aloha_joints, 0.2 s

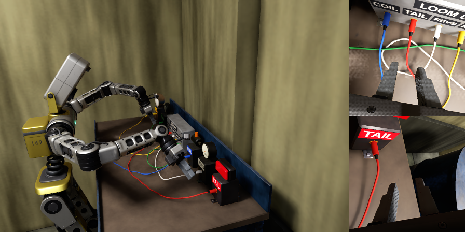R joints 97 66 -93 83 -134 82 -170, 551 -548 145, 39 -63 -67, -1 -73 69, 28. L joints 109 27 -99 86 -90 80 -121, 552 107 146, 34 0 -94, 0 -100 0, 28. Torso joints 445. Base. Camera 253 -1379 699, 27 91 -33, 95 -30 -4
[1.903, 0.472, -1.736, 1.500, -1.575, 1.395, -2.116, 0.26, 1.697, 1.144, -1.621, 1.452, -2.342, 1.436, -2.961, 0.25, 0.445, 0.000, 0.000, 0.000]

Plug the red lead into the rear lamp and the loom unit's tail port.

[1.905, 0.471, -1.734, 1.501, -1.572, 1.399, -2.115, 0.26, 1.698, 1.147, -1.620, 1.456, -2.342, 1.441, -2.961, 0.25, 0.445, 0.000, 0.000, 0.000]
